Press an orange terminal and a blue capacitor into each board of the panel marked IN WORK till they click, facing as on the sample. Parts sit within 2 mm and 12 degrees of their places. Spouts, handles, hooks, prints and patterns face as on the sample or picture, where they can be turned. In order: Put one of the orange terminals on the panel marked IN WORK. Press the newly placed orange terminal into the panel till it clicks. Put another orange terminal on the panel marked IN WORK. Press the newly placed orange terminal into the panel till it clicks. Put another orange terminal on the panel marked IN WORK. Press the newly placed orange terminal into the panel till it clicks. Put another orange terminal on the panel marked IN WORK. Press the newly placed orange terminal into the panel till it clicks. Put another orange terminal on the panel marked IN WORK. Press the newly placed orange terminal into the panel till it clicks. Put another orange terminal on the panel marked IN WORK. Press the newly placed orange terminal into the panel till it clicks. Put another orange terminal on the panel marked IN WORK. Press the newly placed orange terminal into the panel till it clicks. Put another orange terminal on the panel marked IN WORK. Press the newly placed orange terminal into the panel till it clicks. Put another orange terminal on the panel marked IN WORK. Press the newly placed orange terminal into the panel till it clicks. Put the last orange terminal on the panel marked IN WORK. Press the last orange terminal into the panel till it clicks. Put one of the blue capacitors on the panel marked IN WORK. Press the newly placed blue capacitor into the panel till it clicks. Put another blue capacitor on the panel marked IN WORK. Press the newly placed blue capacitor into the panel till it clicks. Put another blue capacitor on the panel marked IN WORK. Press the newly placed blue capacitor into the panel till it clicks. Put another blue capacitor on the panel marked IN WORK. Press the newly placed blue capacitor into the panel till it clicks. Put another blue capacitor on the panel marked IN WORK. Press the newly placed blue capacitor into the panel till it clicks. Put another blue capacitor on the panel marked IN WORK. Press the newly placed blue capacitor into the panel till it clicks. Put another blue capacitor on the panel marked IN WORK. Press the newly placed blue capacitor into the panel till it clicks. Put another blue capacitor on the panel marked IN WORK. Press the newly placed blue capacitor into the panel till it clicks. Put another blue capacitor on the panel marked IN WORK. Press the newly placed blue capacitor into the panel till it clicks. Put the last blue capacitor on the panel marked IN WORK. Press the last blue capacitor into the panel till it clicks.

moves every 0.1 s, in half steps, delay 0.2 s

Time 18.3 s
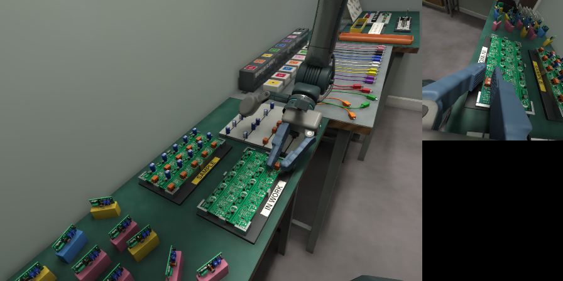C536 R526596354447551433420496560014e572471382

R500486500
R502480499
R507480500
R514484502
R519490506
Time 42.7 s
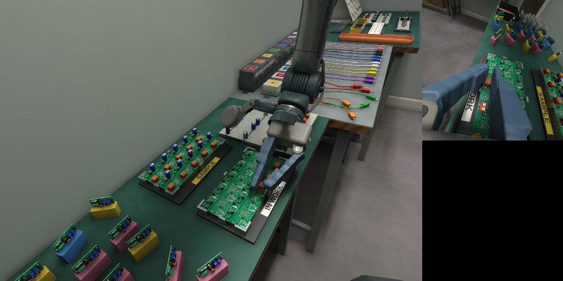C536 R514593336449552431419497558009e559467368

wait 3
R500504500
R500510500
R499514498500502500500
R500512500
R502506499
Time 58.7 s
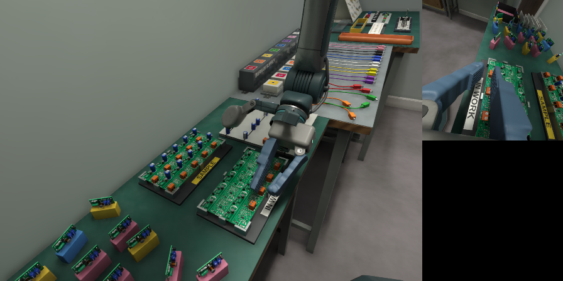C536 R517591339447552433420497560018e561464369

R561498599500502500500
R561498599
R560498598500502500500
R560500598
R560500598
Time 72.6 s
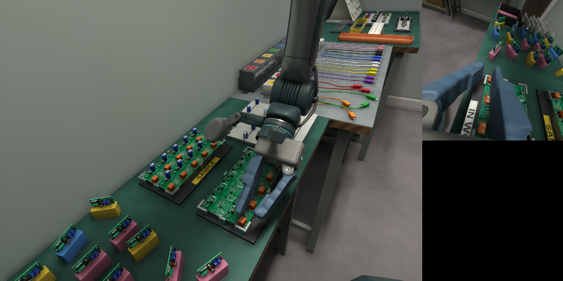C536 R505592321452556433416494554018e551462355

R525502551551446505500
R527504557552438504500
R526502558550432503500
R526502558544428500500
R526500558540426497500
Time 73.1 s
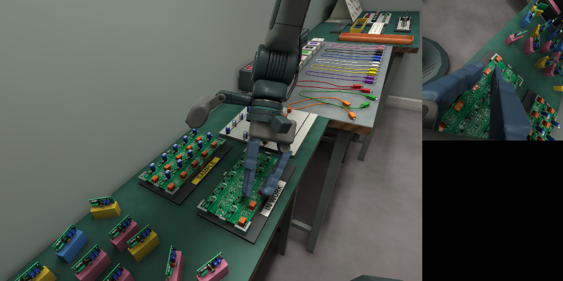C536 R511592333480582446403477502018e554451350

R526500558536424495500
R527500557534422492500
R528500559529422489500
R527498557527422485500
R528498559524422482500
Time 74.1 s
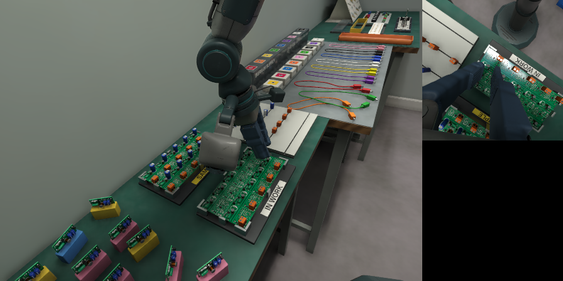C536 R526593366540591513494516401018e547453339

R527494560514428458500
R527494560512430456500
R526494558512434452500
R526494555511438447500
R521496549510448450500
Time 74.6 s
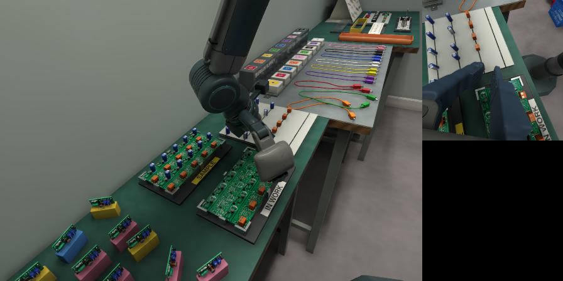C536 R531592380551572546554515417018e542462334

R520500540510462456500
R515504527507476470500
R510508513504488485500
R505508504501496494500
R506506501
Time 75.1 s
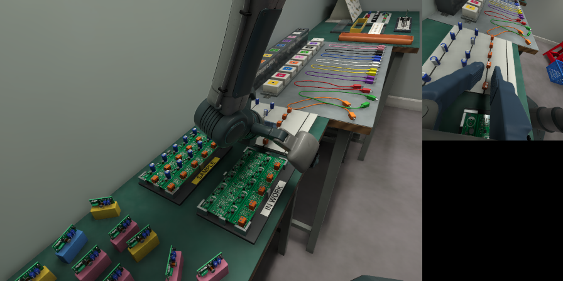C536 R534593389554552566579497438018e538473333

R504502499502500499500
hold
hold
hold
hold
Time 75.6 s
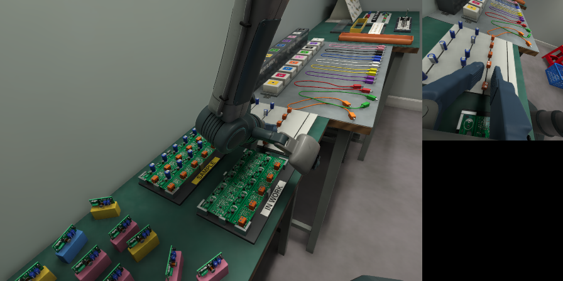C536 R535594389555551566579496438018e537475333

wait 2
R502512499
R500524497
R500524500500502500500
R498514504
hold
R501500502498500501482
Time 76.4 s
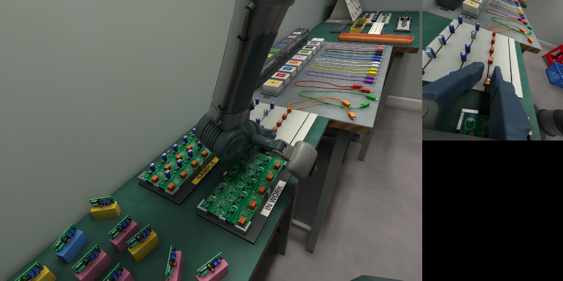C536 R534598389555551566578496437018e537480333

R502498499
hold
hold
hold
hold
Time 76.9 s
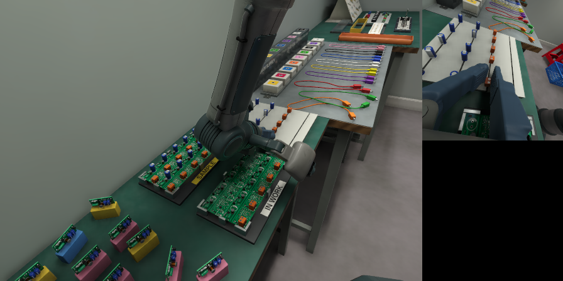C536 R534599389555552565578496437009e537480333

R503494500
R503482500
R503468500
R502460499501502504500
R500460497499506508500
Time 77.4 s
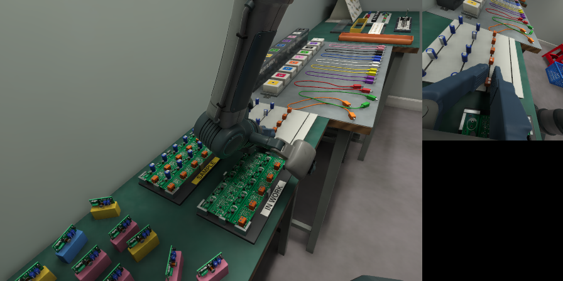C536 R534595389555552566578496438009e537477333

R500470493497518520500
R496482488495530534500
R494494482493544545500
R492500479492554550500
R491502477490562550500
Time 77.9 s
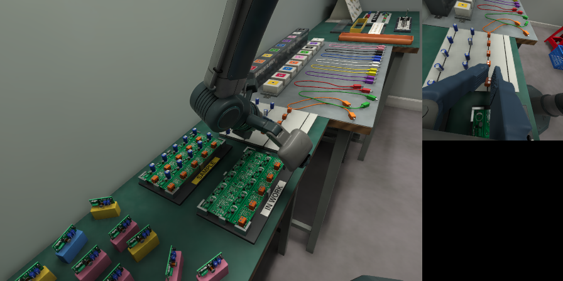C536 R533590386554565553563511423009e541465336

R491502477487566547500
R491502477488570544500
R489502476489572538500
R491502474487574532500
R489500476484574529500
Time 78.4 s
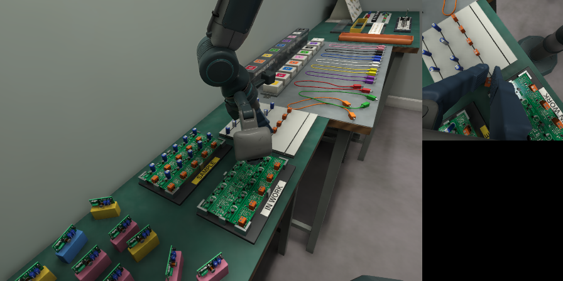C536 R529591380543589517501518402009e549455345

R489500476483576527500
R489498476481578524500
R489498476479578518500
R488498477476578515500
R488498477472576513500
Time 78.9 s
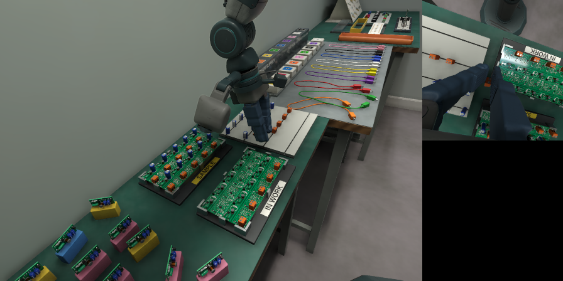C536 R525592373521596480435498424009e557452355

R488498474470576510500
R488498474466576508500
R488496474464574505500
R487494475458570504500
R487494475454568502500
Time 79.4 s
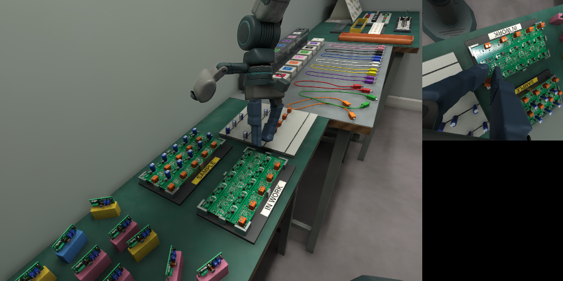C536 R521591368488586451403479486009e564454366

R487494475449566498500
R487494475448560496500
R489498478450550497500
R490502483458538496500
R494508489473524497500
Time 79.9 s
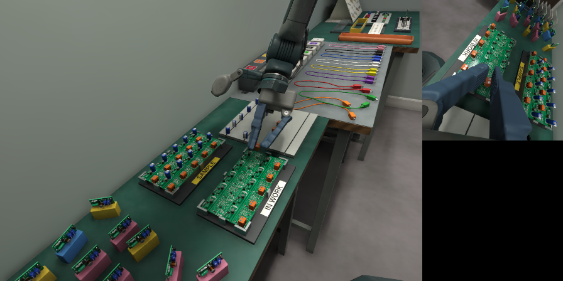C536 R516590362456561434413488548009e569464377

R497510492487510500500
R499510496496504501500
R500508497
R502504499500500500500
hold
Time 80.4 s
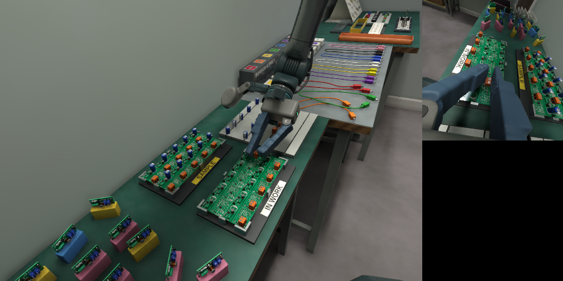C536 R515593361448551432419496558009e569471380

hold
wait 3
R499498496
hold
hold
hold
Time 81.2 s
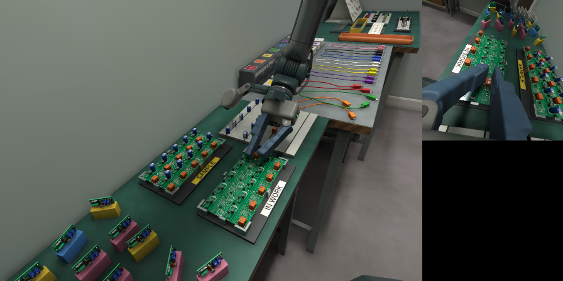C536 R515593361449552431419496558009e569471380

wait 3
R503504498499502498500
R504510499498504497500
R504514499
R502512499
hold
hold
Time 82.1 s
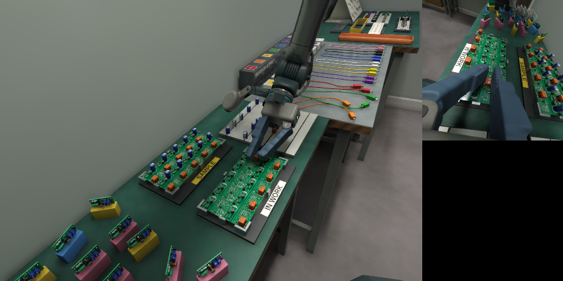C536 R516596361448551432420498560009e569474381

hold
R503500498500500500510
R502500499500500500505
hold
R500498497
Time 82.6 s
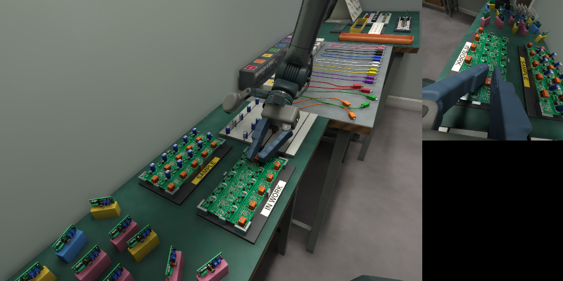C536 R516596361448551432420498560015e569474381

hold
hold
R502496499
R500494500
R500490500
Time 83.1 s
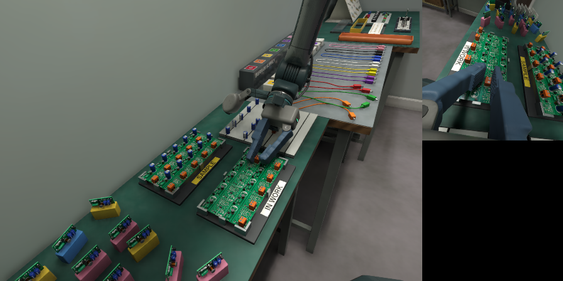C536 R515596361448551432420498560014e569474381

R499480498
R504476499
R511480502
R516488505
R521494505
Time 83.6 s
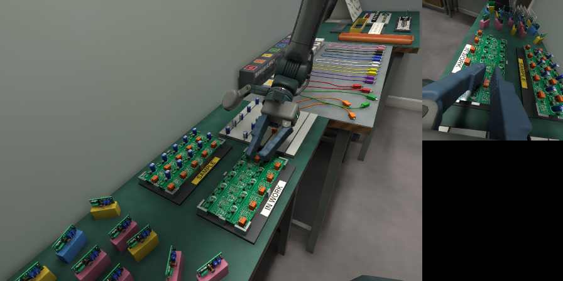C536 R516593361448552432420498560014e570470380

R517504503
R509512498
R500520497
R499526496
R498530494
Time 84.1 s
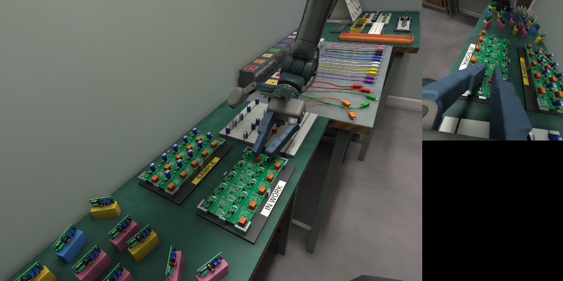C536 R519593362448551432420498560014e572471382

hold
R498522494
R500508497
R500502497
R500500497503500498500
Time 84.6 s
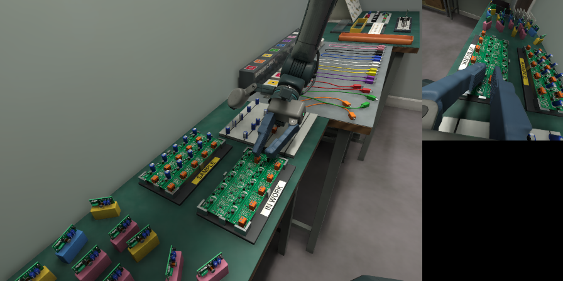C536 R519593363448550431420498559014e572472382

hold
hold
R502490499
R502480499502500499504
R505482506
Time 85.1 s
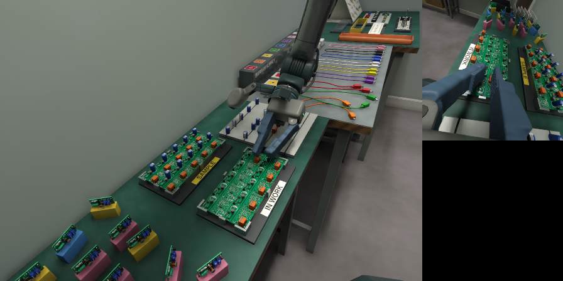C536 R519593363448551431420498559014e572471382

R510494517501498502500
R520498545501496502500
R531496569500494500500
R541496589500494500500
R544498597501492502500
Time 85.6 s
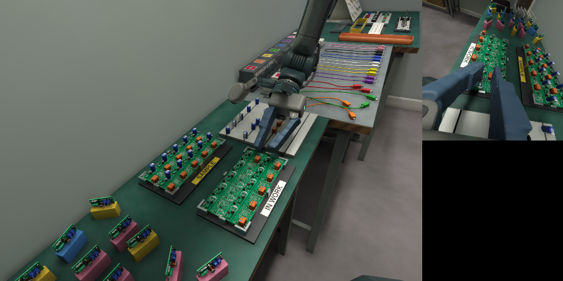C536 R522591369449552431419497558018e577470385

R543502595501492502500
R536506583501494502500
R526510555500496500500
R513510528
R505508506
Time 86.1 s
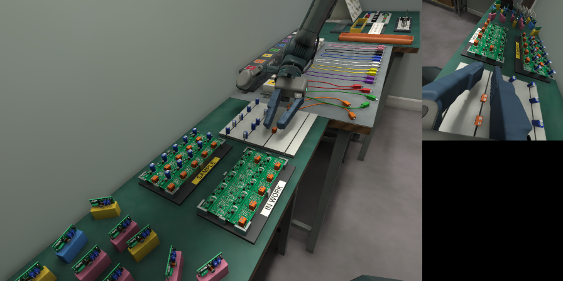C536 R533592393453551428415497553018e587480394

R500504500503500500500
R499502498
hold
R500498497500500500500
R500498497
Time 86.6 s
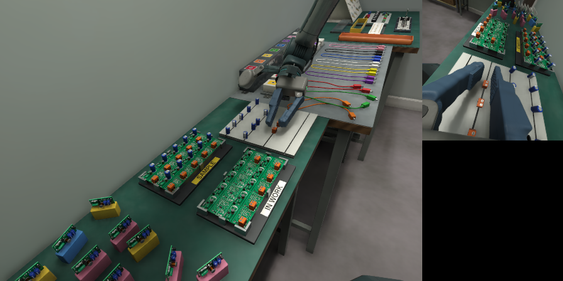C536 R534594395454552428415496552018e587482394

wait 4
R499510496500504500500
R499522496500508500500
R502524493500508500500
R504514495
hold
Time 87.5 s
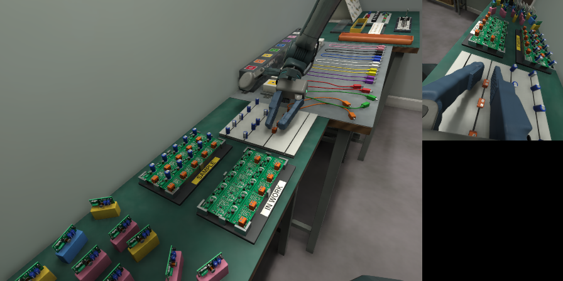C536 R534597395452551429416497555018e588484395

R502500496
R502500496500500500481
hold
hold
R502498496
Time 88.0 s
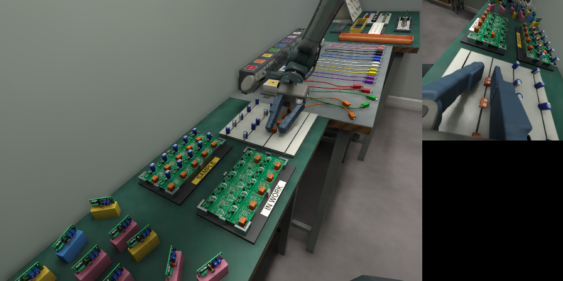C536 R534598395450551430417496556018e588485395

hold
hold
R502494496
R502482496
R501468494
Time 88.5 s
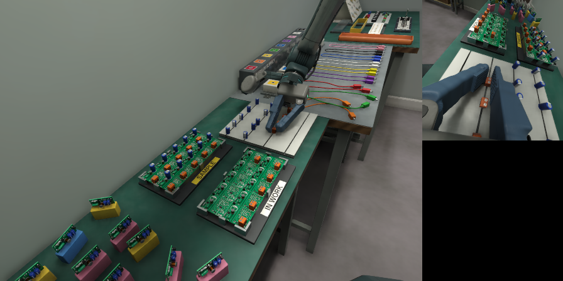C536 R534598395450551430417496556009e588484395

R497460490
R489462478
R473470453
R461480427500500500500
R451488407
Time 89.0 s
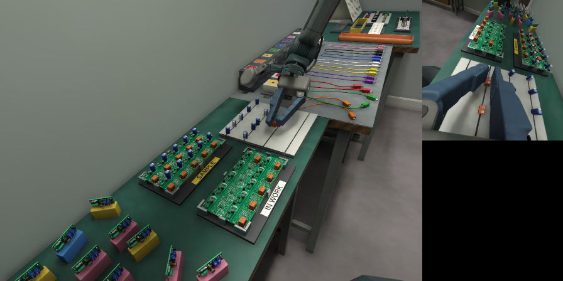C536 R532590390450551430417496556009e586476392

R446494400500502500500
R444496397
R444498397500502500500
R449502404500502500500
R455506416
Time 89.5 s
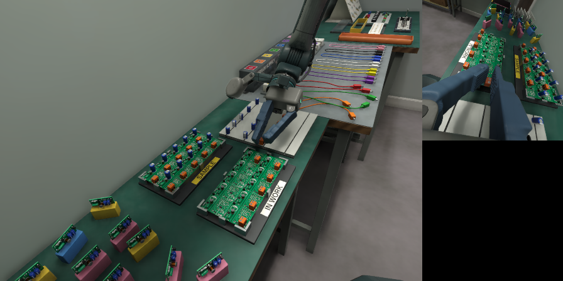C536 R517589365450552431418497557009e572469381

R470508443
R483510467
R496510488
R500508497500502500500
hold
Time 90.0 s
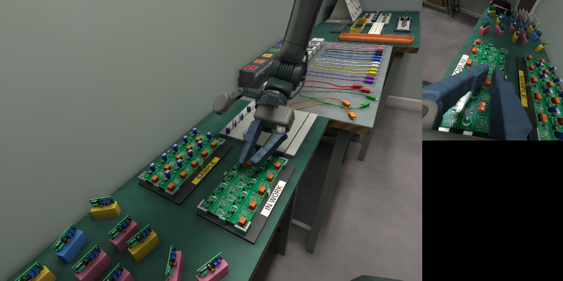C536 R510592352449552431418497558009e564469374

R502498499
hold
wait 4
R500504497
R500512497
R500514497
